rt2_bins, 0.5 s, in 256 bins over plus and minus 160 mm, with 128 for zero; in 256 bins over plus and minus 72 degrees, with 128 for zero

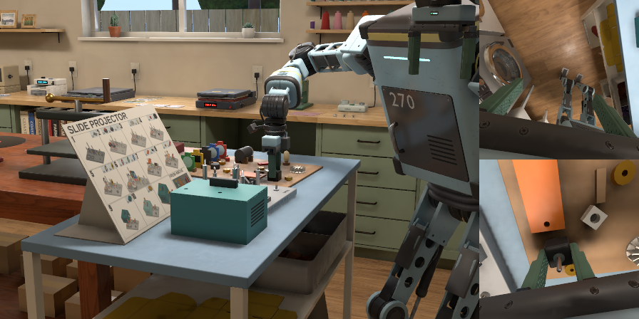R 297 -404 834, -1 0 -100, -74 -68 0, 35. L 333 313 1198, 0 0 -100, 15 -99 0, 110. Base. Camera 1175 1206 1282, -42 -88 -22, -90 43 0

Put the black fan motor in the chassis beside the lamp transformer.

0 136 138 169 128 128 128 255 128 128 128 128 128 128 0 128 128 128
